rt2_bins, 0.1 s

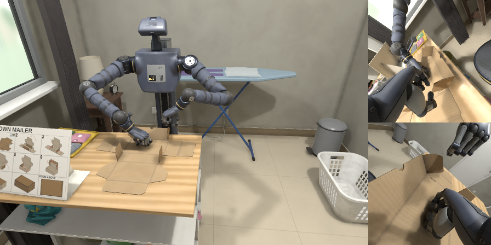R 510 -11 -4, 1 1 -100, 0 100 1, 2, tips 18 35 104, 19 60 105, 7 44 71, -10 41 64, -22 39 58. L 456 140 103, 14 -3 -99, 0 100 -3, 7, tips 18 -31 106, 18 -63 108, 7 -43 74, -10 -40 64, -22 -39 59. Base. Camera 1597 385 745, -87 -13 -47, -12 99 -3

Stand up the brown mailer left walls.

0 128 128 128 128 128 128 239 128 128 128 128 128 128 128 128 128 128 128 128 128 128 128 132 146 125 123 135 128 236 128 128 128 128 128 128 128 128 128 128 128 129 128 128 128 128 128 128
